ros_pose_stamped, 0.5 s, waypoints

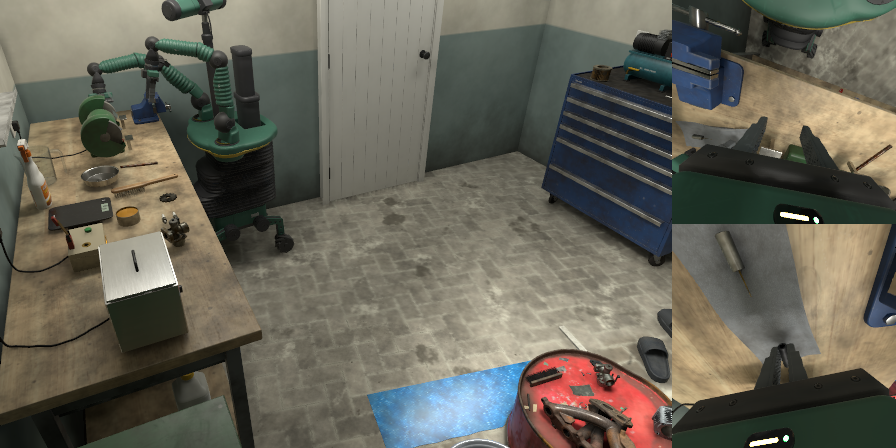R 595 -107 667, 8 37 -93, -100 3 -7, 13. L 379 40 799, 25 0 -97, 0 100 0, 57. Base. Camera 837 2596 1621, -44 -72 -55, -86 52 0
right_pose: {position: {x: 0.5945, y: -0.1065, z: 0.6673}, orientation: {x: -0.687, y: 0.701, z: 0.105, w: 0.161}}
right_gripper: {position: 0.0133}
left_pose: {position: {x: 0.3794, y: 0.0399, z: 0.7989}, orientation: {x: 0.000, y: 0.992, z: 0.001, w: 0.123}}
left_gripper: {position: 0.0570}
base: {forward: 0.0000, left: 0.0000, turn_left: 0.000}

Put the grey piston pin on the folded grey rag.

right_pose: {position: {x: 0.6098, y: -0.1404, z: 0.6657}, orientation: {x: -0.673, y: 0.713, z: 0.085, w: 0.179}}
right_gripper: {position: 0.0004}
left_pose: {position: {x: 0.3791, y: 0.0397, z: 0.7990}, orientation: {x: 0.000, y: 0.992, z: 0.001, w: 0.124}}
base: {forward: 0.0000, left: 0.0002, turn_left: 0.000}
